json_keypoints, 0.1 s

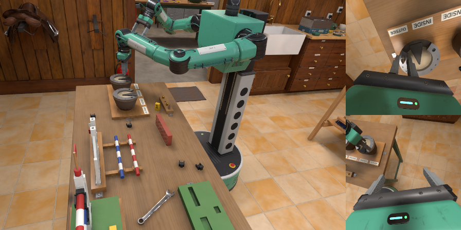R 456 -414 266, 56 12 -82, 20 -98 0, 110. L 626 -169 122, 0 0 -100, 60 80 0, 21. Base. Camera 1030 1105 698, -43 -72 -55, -88 46 9
{"right": {"points": [388.6, -427.6, 364.5, 442.7, -349.9, 266.3, 469.3, -477.1, 266.2]}, "left": {"points": [626.7, -169.3, 241.8, 638.7, -152.9, 121.8, 614.2, -185.9, 121.9]}, "base": [0.0, 0.0, 0.000]}

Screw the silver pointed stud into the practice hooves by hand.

{"right": {"points": [388.7, -427.8, 364.5, 442.8, -350.1, 266.3, 469.3, -477.3, 266.2]}, "left": {"points": [626.5, -170.1, 241.8, 629.7, -149.8, 121.8, 622.8, -190.3, 121.8]}, "base": [0.0, 0.1, 0.000]}
